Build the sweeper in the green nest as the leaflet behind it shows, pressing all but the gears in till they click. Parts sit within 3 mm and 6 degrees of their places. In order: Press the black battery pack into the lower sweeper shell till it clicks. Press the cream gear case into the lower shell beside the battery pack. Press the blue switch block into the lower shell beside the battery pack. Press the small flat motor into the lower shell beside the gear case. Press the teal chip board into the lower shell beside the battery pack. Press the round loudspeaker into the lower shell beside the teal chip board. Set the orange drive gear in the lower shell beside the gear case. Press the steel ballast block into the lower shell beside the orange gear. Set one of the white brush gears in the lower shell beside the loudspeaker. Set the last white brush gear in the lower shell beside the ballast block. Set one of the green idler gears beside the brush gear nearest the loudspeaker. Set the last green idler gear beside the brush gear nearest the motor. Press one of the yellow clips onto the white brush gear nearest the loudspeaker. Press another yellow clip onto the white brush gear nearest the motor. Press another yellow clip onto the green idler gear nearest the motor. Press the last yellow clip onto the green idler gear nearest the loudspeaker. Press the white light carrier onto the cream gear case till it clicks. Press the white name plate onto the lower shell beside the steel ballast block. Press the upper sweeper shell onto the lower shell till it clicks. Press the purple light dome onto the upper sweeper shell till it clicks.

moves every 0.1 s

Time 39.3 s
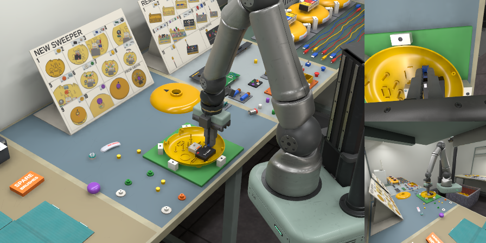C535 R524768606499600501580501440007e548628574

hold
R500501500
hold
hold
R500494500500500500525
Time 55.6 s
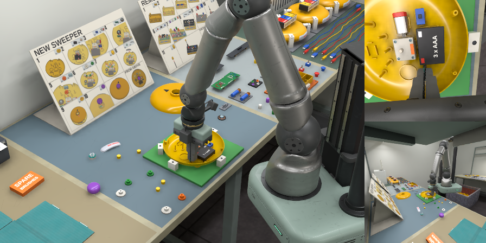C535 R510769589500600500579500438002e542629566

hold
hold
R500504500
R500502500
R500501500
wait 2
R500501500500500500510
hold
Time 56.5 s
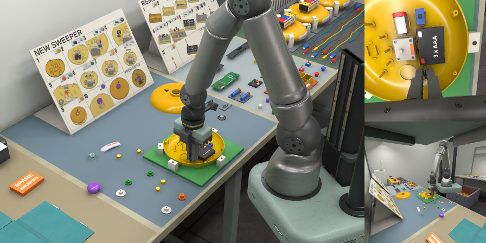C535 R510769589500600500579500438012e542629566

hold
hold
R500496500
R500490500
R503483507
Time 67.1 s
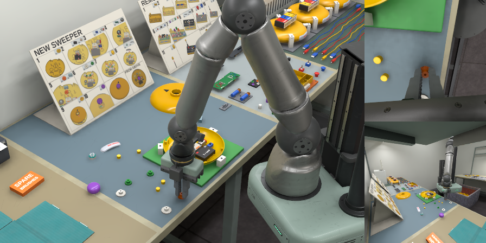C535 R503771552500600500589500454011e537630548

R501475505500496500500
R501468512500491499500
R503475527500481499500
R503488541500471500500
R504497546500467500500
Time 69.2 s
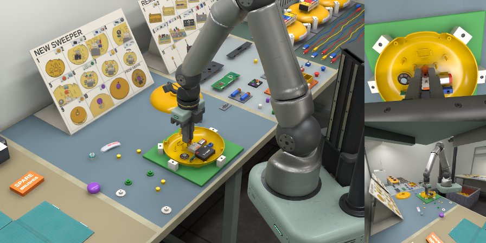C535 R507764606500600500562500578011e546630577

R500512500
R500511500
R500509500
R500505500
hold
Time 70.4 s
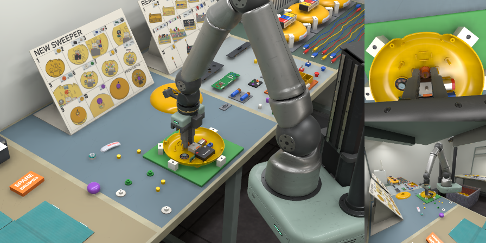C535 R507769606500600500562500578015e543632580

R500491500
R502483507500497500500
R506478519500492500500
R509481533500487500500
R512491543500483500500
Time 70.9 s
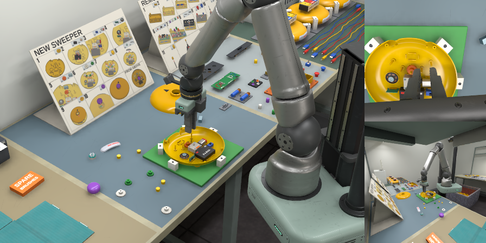C535 R509760617500600500550500587015e550629579

R514498550500481500500
R515500552500480500500
R514501550500480500500
R513504546500482500500
R511506536501486500500
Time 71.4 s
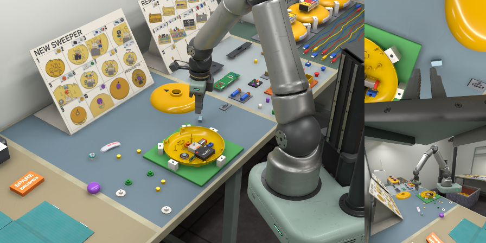C535 R516761644500600499516501599015e554635594

R506508521501491500500e504509517
R502507509
R501504503500499500500
hold
hold
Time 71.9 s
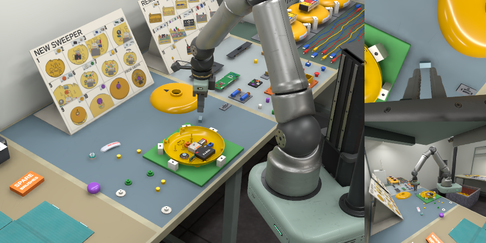C535 R517763648500600500510500599015e555638600

R500504500500501500521
R500509500500502500500
R500515500500502500500
R500519499500502500500
R500518500
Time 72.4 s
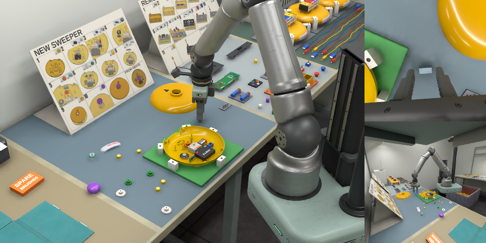C535 R517770648500600500514500599036e552640603

R500515500
R500508500
hold
hold
R500500500501500500464
hold
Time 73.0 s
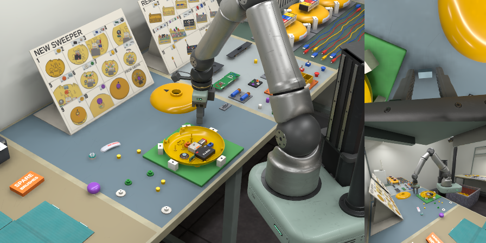C535 R517773648500600500514500599031e551642605

hold
hold
R500498500
R500493500
R499485499
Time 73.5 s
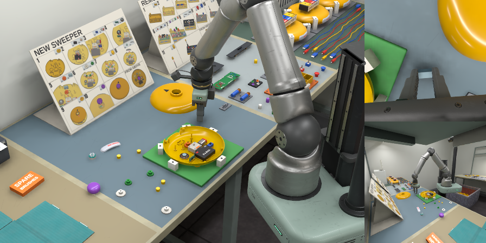C535 R517771648500600501514499599023e551641604

R496473493500503500500
R492466484499507500500
R485476468499513500500
R479491456500518499500
R476498451500521499500
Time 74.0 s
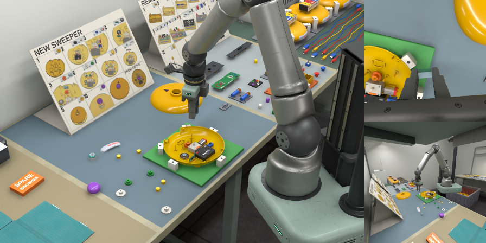C535 R510760632501600500536499593023e551633590

R477500451500521500500
R479504454500519500500
R480507459500517500500
R487511474500511500500
R495512488499505501500
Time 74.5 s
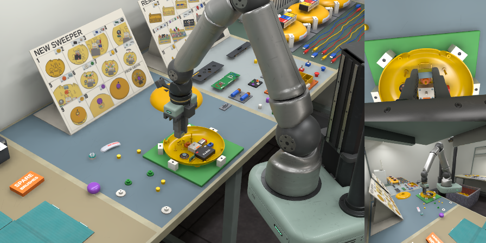C535 R501763612501600501560499580023e544632579

R498508497499502501500
hold
R500500500
hold
hold
R500502502500501500500
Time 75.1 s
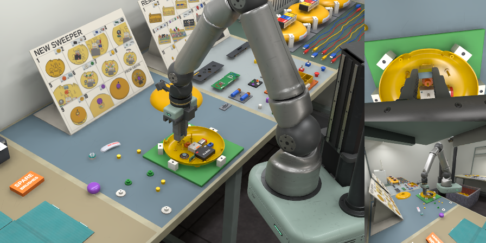C535 R501765611500600500562500579023e542632580

R501504503500502500500
R501507502
R501509500
R500509500
R500507500
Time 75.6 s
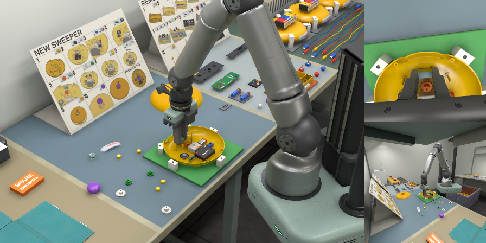C535 R501769612500600500563500577023e540634582

R500504500
hold
hold
R500502500500500500510
R500502500500500500504
hold
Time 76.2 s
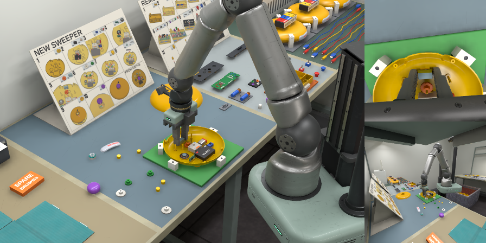C535 R501770612500600500563500577027e539635582

hold
R500498500
R500495500
R500493500
R500493500
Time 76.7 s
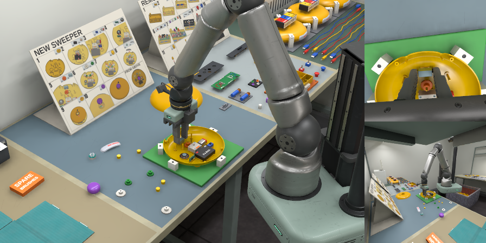C535 R501768612500600500563500577027e540634581

R500494500
hold
hold
hold
R500500500500500500473
hold
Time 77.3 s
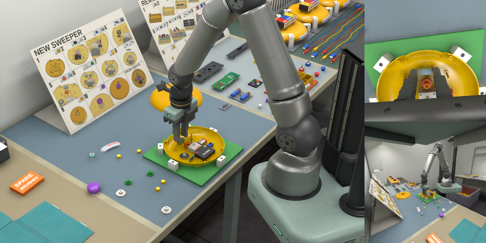C535 R501767612500600500563500577018e541633581

hold
hold
R500502500
R500506500
R501510500
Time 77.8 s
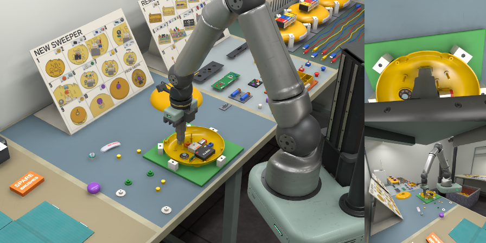C535 R501768612500600500563500577000e541634581

R501511500e495505508
R501513500e494507508
Re494507506
R500511500500500499500
R500508500
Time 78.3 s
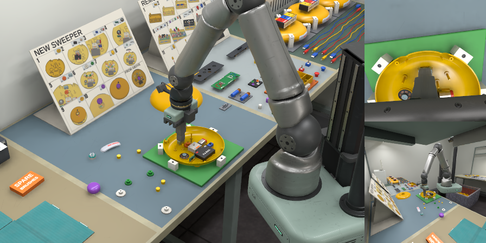C535 R501768612500600500563500578000e541634582

R500505500
R500503500
R500501500
hold
hold
R500494500500500500523
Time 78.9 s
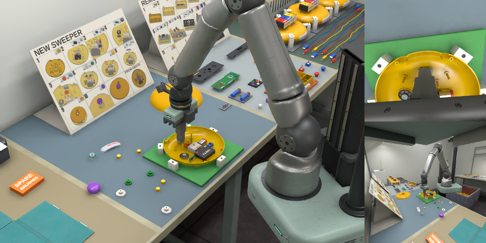C535 R501768612500600500563500578000e541634581

R498487498
R490482487
R479483474
R471489463
R467496458
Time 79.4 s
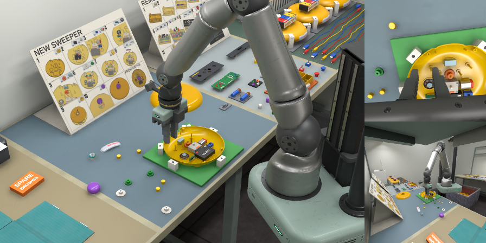C535 R493760601500600500563500578023e542631573

R466500457
R466501457
R465501457
R466501457e482507487
R466500456e482507487
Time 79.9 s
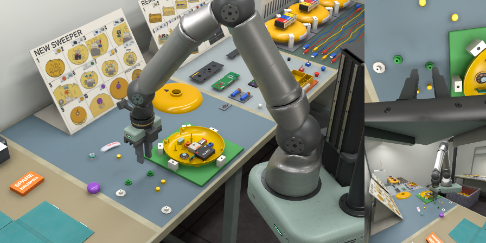C535 R473760575501600500563499577023e533633564

R466501457e481509485
R468502459e480510485
R472504464
R480507476
R489509487
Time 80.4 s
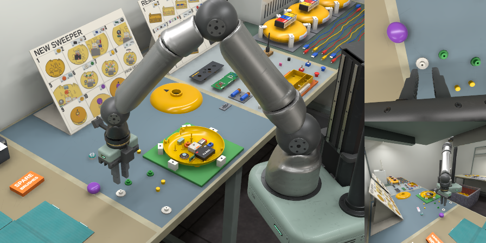C535 R459763556501600500563499578023e522639557

R496506495
hold
hold
hold
R500505500
R501511500
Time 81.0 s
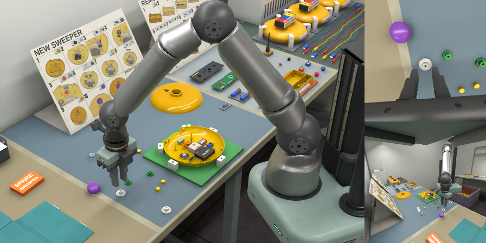C535 R458764555500600500563500578023e520640556

R501517500
R500519500500499500500
R500517500
R500512500
R501507500
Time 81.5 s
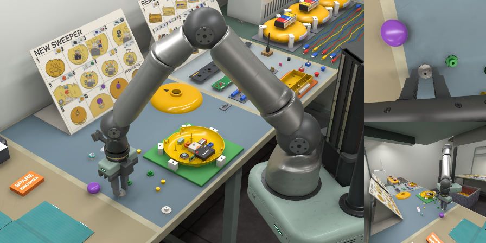C535 R459773555501600500562500578023e515644556

hold
hold
hold
R499500500500500500477
hold
R500500500
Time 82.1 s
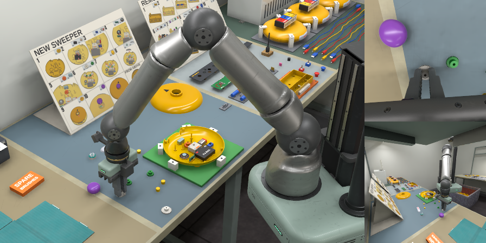C535 R459774555501600500562500578011e515644556

hold
R500496500
R500490500
R502481502
R505470506
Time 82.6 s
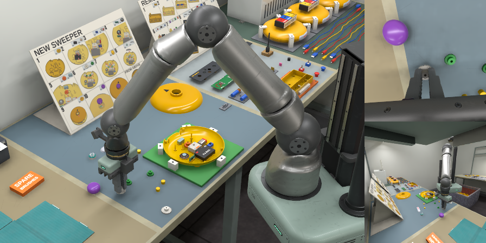C535 R459769556500600500562500578011e518642556

R513470516
R525481529500500500500
R532493538
R534498539500501500500
R534499539
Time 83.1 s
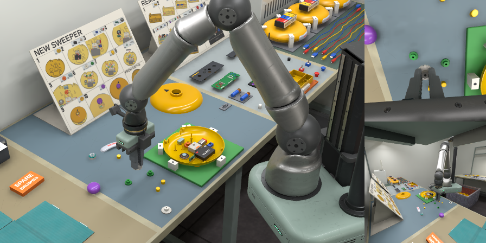C535 R472760571500600500563500578011e531634562

R534500540
R534500540
R534500540
R533501538
R530502535
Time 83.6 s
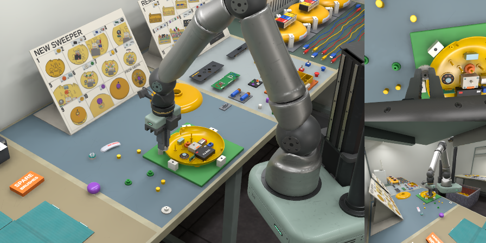C535 R490760594500600500563500578011e541630570

R523504527
R514507516e503502512
R507507508e500503509
hold
hold
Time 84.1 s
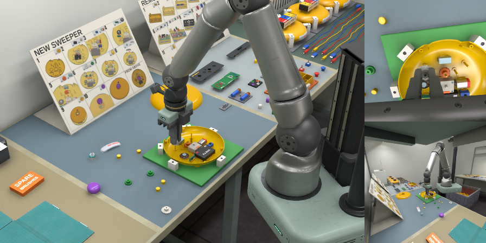C535 R497763602500600500563500577011e543631575

hold
hold
R499504500
R499508500500501500500
R499510500
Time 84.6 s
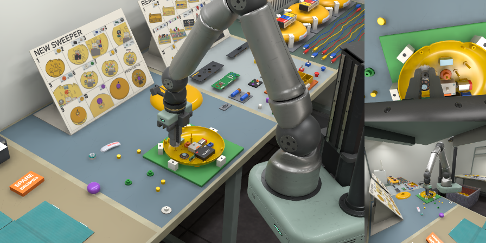C535 R497765602500600500564500577011e541631576

R500511500
R500510500
R500508500
R500505500
hold
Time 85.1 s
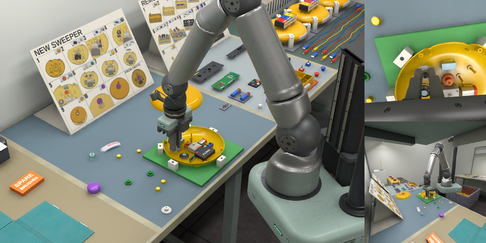C535 R497769602500600500564500577011e538634578

hold
R500500500500500500510
R500500500500500500504
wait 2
R500499500
R500494500
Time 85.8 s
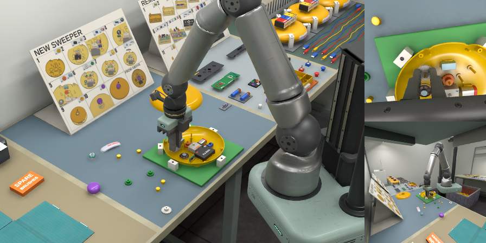C535 R497769602500600500564500577015e538634578

R500487498
R499480488
R498478476
R497486462
R495495452
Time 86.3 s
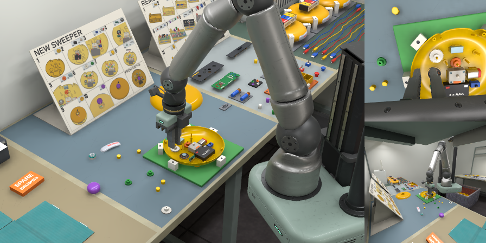C535 R496760592500600500564500577015e544628569

R494500448
R495500448
R495500448
R495500448
R495501448
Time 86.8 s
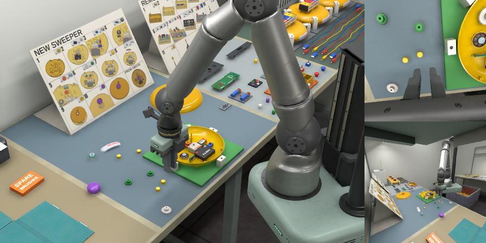C535 R494760563500600501564499577015e545627557

R495501449
R495502452
R495504459
R497507473
R499509485
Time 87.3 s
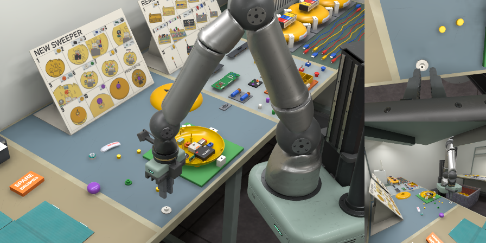C535 R492761541500600501564500577015e541628549

hold
hold
R500500500
hold
R500501500500500500508
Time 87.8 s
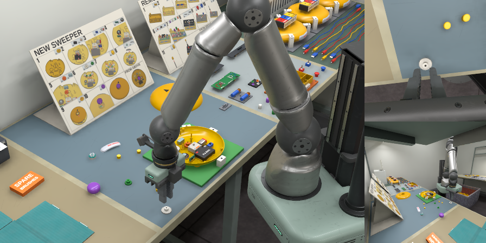C535 R492764538500600500564500577015e539628548

R500505500500499500500
R500511500
R500516500500499500500e486507503
R501518500
R500517500
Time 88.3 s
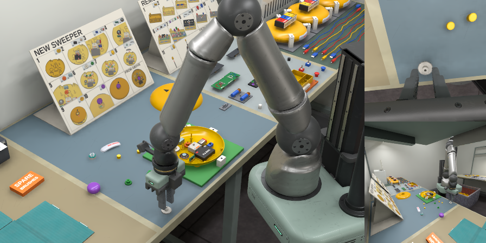C535 R492769538500600500563500578023e534632548

R500513500
R500507500
hold
hold
hold
R500500500500500500477
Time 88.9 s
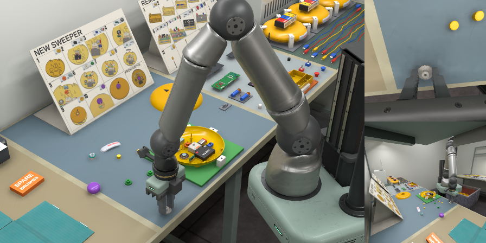C535 R492774538500600500563500578023e530633548

hold
hold
hold
R500496500
R500489500
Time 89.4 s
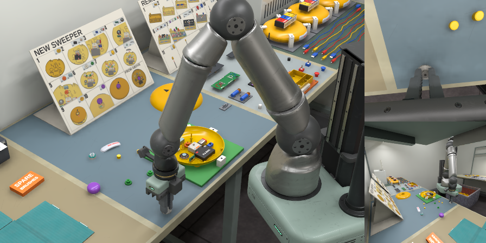C535 R492773538500600500563500578010e531633548

R501479505
R503468513
R507470527
R510483543
R512495553
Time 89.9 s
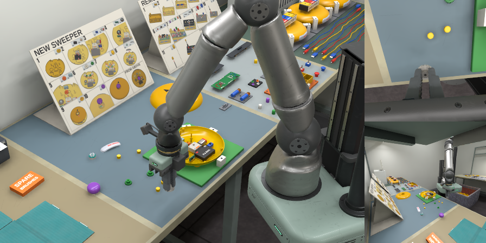C535 R494760550500600500563500578010e545626554

R514500555
R514500555
R513500555
R513500556
R513500555
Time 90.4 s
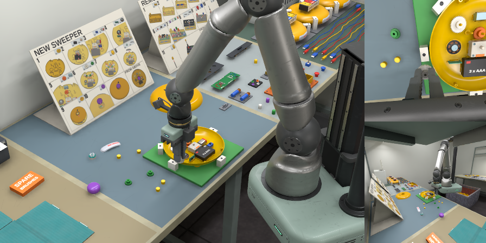C535 R501760581500600500563500578010e548626564

R513500555
R514500555500501500500
R513501554
R512501551
R510504540501500500500e500506522
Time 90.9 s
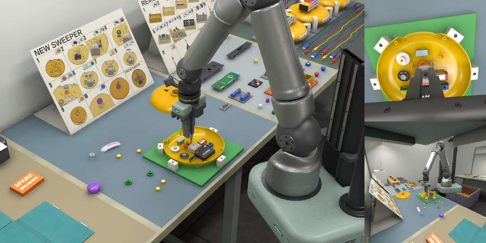C535 R508760611500600499563501577010e549629576

R506507524e498506517
R503507511e497505510
R501504504
hold
hold
hold
